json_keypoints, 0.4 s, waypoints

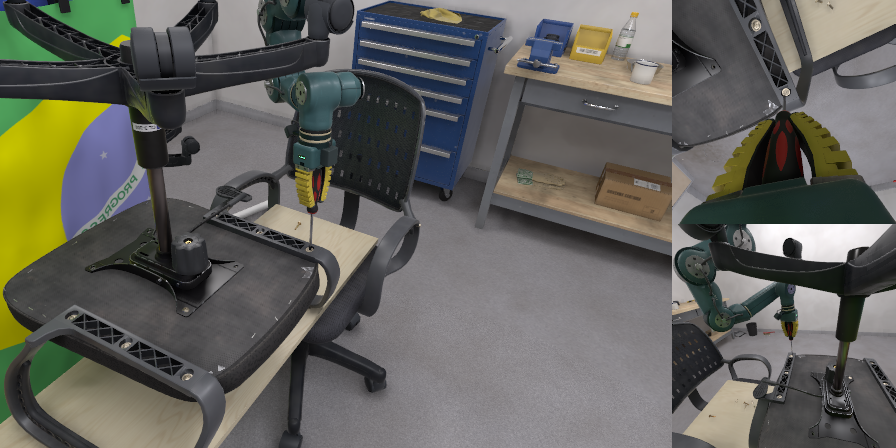R 116 -160 891, 5 -6 -100, 16 99 -5, 15. Base. Camera 529 -955 1425, -34 76 -55, 89 45 7
{"arm": {"points": [110.2, -153.6, 1010.8, 113.1, -177.4, 891.9, 118.7, -142.9, 890.3]}, "base": [0.0, 0.0, 0.000]}

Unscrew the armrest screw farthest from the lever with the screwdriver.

{"arm": {"points": [117.9, -152.0, 1011.5, 105.3, -165.9, 892.4, 126.7, -155.3, 891.3]}, "base": [0.0, -0.1, 0.000]}
